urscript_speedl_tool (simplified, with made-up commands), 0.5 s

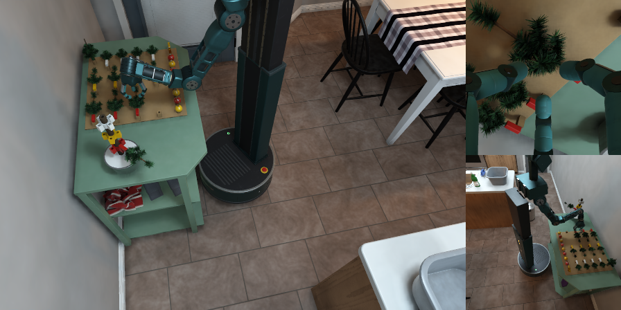R -448 1106 1038, -11 99 1, 29 4 -96, 38, tips 0 -27 152, 24 14 153, -24 14 153. Base. Camera 2048, 2 85 53, 100 -2 0

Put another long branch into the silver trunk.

speedl(in_tool([-0.002, 0.003, 0.080, -0.02, 0.00, -0.01]), a=5)
rq_move(189)
set_thumb([0.000, 0.000, 0.000])
set_index([0.000, 0.000, 0.000])
set_middle([0.000, 0.000, 0.000])
set_base([0.000, 0.000, 0.000])
